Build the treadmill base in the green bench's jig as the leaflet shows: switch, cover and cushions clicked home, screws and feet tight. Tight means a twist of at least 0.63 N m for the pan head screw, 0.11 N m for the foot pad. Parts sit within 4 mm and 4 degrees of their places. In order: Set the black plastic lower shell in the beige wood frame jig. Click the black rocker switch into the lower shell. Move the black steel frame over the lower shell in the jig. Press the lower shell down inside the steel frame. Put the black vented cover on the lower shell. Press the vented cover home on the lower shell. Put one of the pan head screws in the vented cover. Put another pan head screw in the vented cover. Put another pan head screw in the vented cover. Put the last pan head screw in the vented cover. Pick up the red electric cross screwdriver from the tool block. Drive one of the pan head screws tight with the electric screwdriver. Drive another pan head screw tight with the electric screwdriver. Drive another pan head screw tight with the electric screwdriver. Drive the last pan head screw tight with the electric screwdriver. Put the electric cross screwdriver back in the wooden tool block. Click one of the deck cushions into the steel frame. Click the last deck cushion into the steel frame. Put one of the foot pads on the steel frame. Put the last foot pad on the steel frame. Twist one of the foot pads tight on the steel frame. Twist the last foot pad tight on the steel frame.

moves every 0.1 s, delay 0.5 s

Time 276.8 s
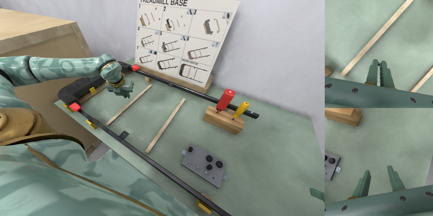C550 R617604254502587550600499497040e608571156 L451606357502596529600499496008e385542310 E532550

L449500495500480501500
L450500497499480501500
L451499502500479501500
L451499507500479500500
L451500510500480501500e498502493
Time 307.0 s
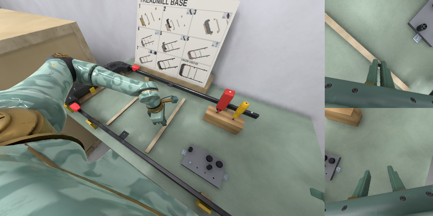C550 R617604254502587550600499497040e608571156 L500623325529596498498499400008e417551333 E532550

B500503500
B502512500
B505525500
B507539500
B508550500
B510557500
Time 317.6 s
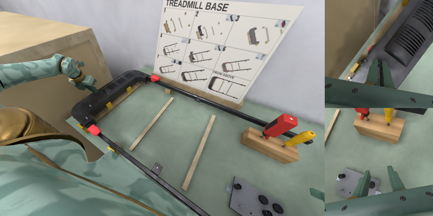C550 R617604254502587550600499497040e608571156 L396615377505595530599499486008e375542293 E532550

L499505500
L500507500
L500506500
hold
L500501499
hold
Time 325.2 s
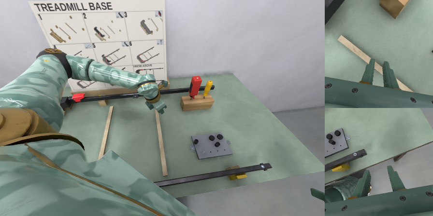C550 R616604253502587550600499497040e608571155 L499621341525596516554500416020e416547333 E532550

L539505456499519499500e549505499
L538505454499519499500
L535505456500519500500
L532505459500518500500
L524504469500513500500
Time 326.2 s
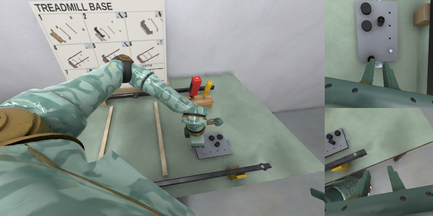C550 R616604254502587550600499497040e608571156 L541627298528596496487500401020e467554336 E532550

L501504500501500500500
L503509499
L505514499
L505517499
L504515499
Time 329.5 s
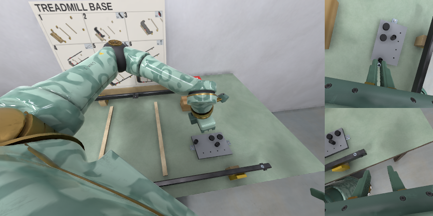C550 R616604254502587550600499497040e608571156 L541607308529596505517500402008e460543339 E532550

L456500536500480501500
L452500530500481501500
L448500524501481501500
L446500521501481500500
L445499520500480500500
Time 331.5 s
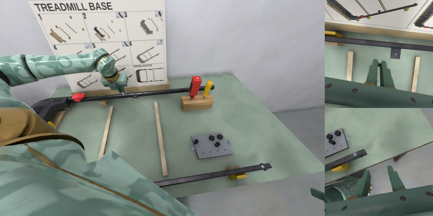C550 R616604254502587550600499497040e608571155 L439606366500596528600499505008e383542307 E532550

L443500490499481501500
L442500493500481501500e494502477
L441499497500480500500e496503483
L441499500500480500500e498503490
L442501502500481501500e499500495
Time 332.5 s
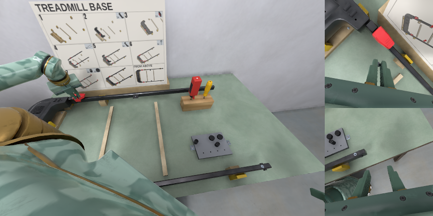C550 R617604254502587550600499497040e608571156 L382606357482596521575500566008e370543277 E532550

L489504504501496501500
hold
hold
L501500500
hold
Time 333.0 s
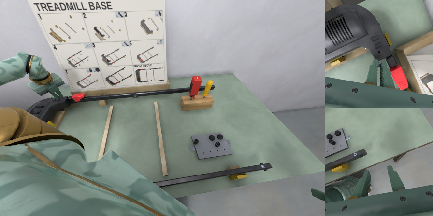C550 R616604253502587550600499497040e608571155 L355609358476596514551500586008e371543281 E532550

hold
L501500500
hold
L501500500
hold
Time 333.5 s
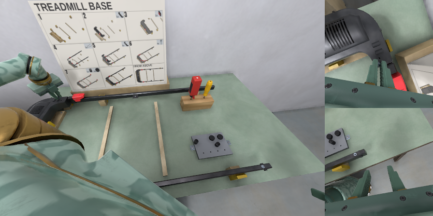C550 R616604253502587550600499497040e608571155 L351611360475596513546500589008e371544282 E532550

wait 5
L498500501
L496500503
L494501504499500501500
L494502503
L496503502
L498504501
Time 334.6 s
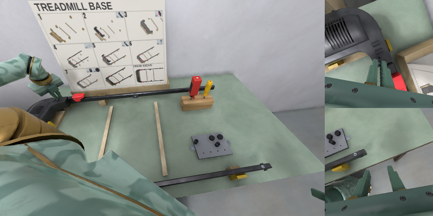C550 R616604253502587550600499497040e608571155 L352611360475596513546500589008e371544282 E532550

L499505500
L500505500
L500503500
L500502500
hold
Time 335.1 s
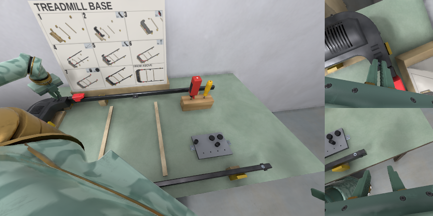C550 R616604253502587550600499497040e608571155 L349612361474596512546501589008e372544285 E532550

hold
hold
L500503500
L500505500
L500506500
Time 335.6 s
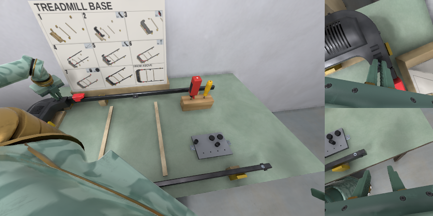C550 R616604253502587550600499497040e608571155 L349614362474596512546501589008e372544286 E532550

L500506500
hold
hold
hold
L500500499500500500512
hold
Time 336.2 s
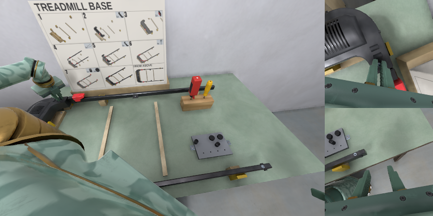C550 R616604253502587550600499497040e608571155 L349616362474596512546501589008e372544286 E532550

hold
hold
hold
hold
L500496500
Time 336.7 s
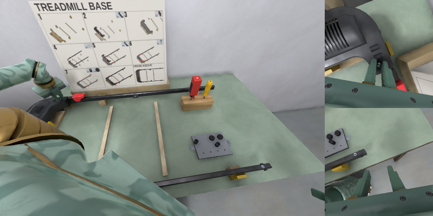C550 R616604253502587550600499497040e608571155 L349617362474596512546501589013e372544286 E532550

L501492499
L503489498
L505487499e498502495
L509488500499503500500e499502496
L516489502499506500500e499499497
L527486504498511500500e500495499
L539480506498515500500
L546477507497518500500
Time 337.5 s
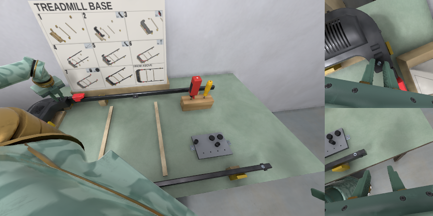C550 R616604253502587550600499497040e608571155 L350615361474596512546501589020e372544285 E532550

L549476508497519500500
L550476508496519500500
L551475507496520500500
L551475507496520500500
L551475508497520500500e508498519
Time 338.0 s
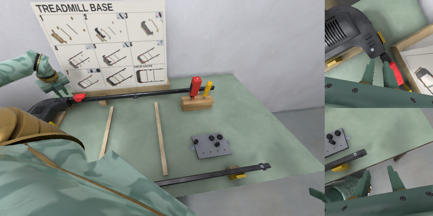C550 R617605254502587550600499497040e608571156 L361608363475596514558503581020e372544284 E532550

L551475508497520500500e510501523
L551475507497520500500
L551474507497519500500
L550475507496519500500
L550477507496519500500
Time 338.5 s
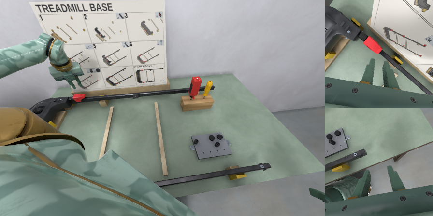C550 R617605254502587550600499497040e608571156 L387595367480597516583508556020e374540290 E532550

L551479506497520500500
L553485504497520500500
L554490501497519501500
L555496499497519501500
L556498498497520500500
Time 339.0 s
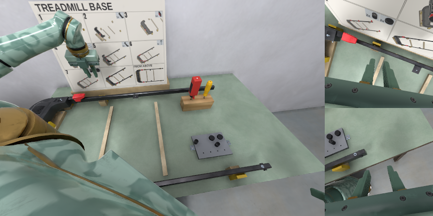C550 R616604254502587550600499497040e608571156 L410583370484597517596511527020e380539303 E532550

L556499496497520500500
L556500494497519500500
L555500492497519500500
L555500490497520500500
L555500490497520500500
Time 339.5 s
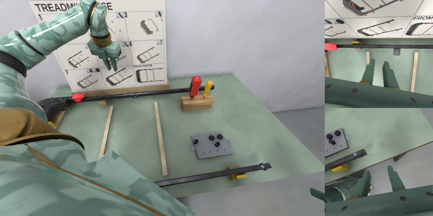C550 R616604254502587550600499497040e608571155 L440575372489598516598513488020e393539318 E532550

L555500492497520500511
L556499495497519500500
L556500498497519500524
L556500500497519499500
L556499501497520499518
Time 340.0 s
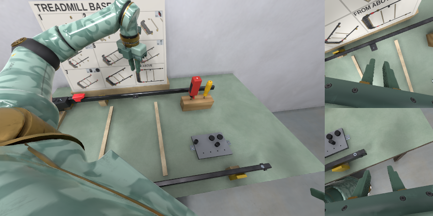C550 R616604254502587550600499497040e608571155 L469575369494599513588512453020e410539331 E532550

L556499501497520500500
L555500501497520500500
L555501502498519500500
L554502502498519499500
L551506502498519499500
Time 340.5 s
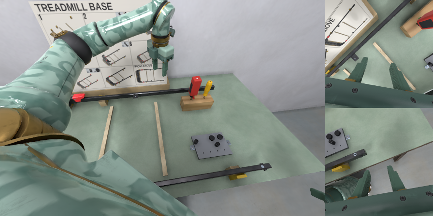C550 R616604254502587550600499497040e608571155 L498575366497600508566508425052e434537339 E532550

L546510501498517500500
L534511501499513500500
L522509501500509499500
L509505502
hold
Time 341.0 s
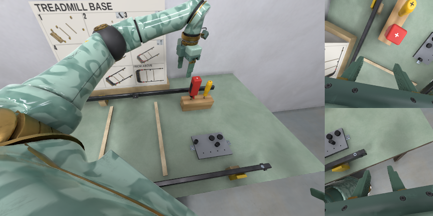C550 R616604254502587550600499497040e608571155 L524575367498600504539504408070e462533338 E532550

L500500500500500500500
hold
L500499500
hold
hold
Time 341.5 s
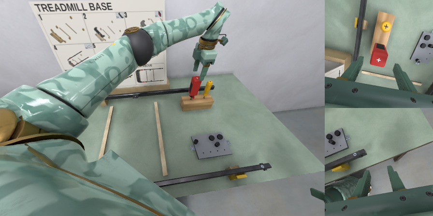C550 R616604254502587550600499497040e608571156 L543580368499600501516501401070e481534331 E532550

hold
hold
L499499499
hold
hold
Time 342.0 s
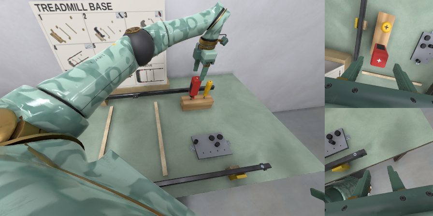C550 R616604254502587550600499497040e608571155 L543580368499600500516501401070e482534331 E532550

hold
L500505500
L500511500
L499520500
L499525500
L499528499
L500527500
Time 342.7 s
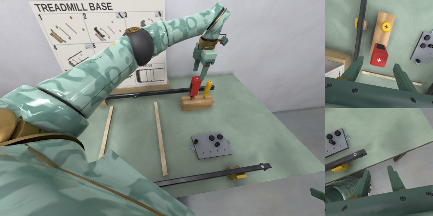C550 R616604254502587550600499497040e608571156 L543580368499600501516501401070e481534331 E532550

L500526500
L500525500
L499520500
L499514500
L499506500
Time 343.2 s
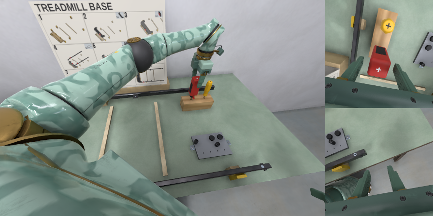C550 R616604254502587550600499497040e608571155 L543592367499600500516501401070e480540332 E532550

hold
hold
L500499499500500500460
L500499499500500500460
L500500500500501500460
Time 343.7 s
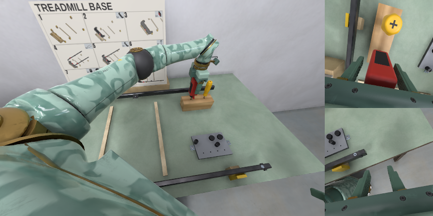C550 R616604254502587550600499497040e608571155 L543602368499600500516501401070e480546332 E532550

L500500500499501500460
L500500500500500500490
L500500499500500500490
L499500499500500500490
hold
hold
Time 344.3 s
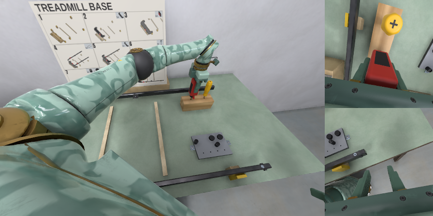C550 R616604254502587550600499497040e608571155 L543602368499600500515501401042e480546332 E532550

hold
hold
L500490500
L500479500
L500465499
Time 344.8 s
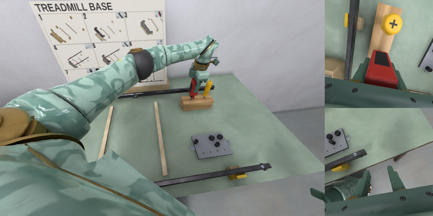C550 R616604254502587550600499497040e608571156 L543602368499600500515501401042e480546332 E532550

L500457499
L499459499
L498468499
L493479499
L484485500500499500500
L471484499500498500500e466498513
L459480498500497499500
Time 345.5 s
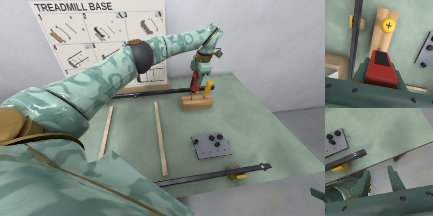C550 R616604254502587550600499497040e608571155 L543591368499600500515500401042e480539332 E532550

L451479498
L446482498499497500500
L444488497499497501500
L443494497499497501500
L442497497499497500500
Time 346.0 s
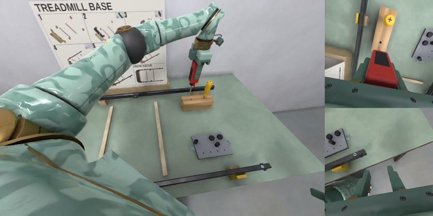C550 R616604254502587550600499497040e608571155 L536579367499600500516501401042e473533335 E532550

L441498498499497500500
L441498498500497500500
L441498497500497500500
L441499497500497500500
L441499497499497501500
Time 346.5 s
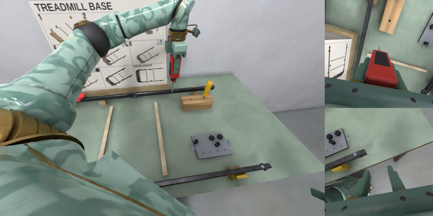C550 R616604253502587550600499497040e608571155 L512572366500600501521501402042e444532339 E532550

L441499498499497501500
L442498498500497500500
L442499498500497500500
L441498498500497501500
L441499497499497501500
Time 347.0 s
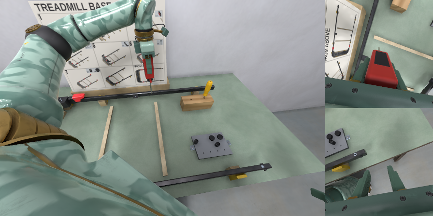C550 R616604253502587550600499497040e608571155 L482572365500600501526500403042e416533333 E532550

L441499498500497500500
L441499498500497500500
L441498498500497501500
L441498498500497501500
L441499498500497501500
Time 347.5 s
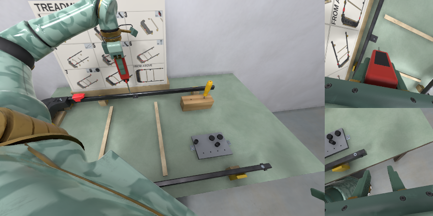C550 R616604253502587550600499497040e608571155 L450572364500600500531500405042e395535320 E532550

L441499498500497500500
L441499498500497500500
L441500498500496501500e490497480
L441500498500496501500e492491482
L441499497500497501500e493487483
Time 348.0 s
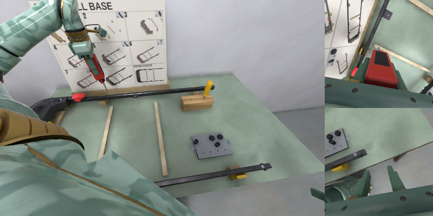C550 R616604253502587550600499497040e608571155 L423572363500600500536500407042e382539306 E532550

L441499497500497501500e496489490
L441499498501497501500
L442501498501497500500
L445505498500497500500
L450509498500498501500
